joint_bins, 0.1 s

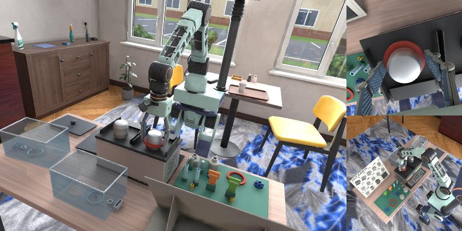R joints -7 37 -9 93 7 50 -5, 563 -1 194, 0 0 -100, 0 -100 0, 86. Torso joints 348. Base. Camera 1285 311 691, -85 -29 -44, -37 92 11

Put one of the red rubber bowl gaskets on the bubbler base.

128 129 128 129 128 126 128 153 128 128 128 128
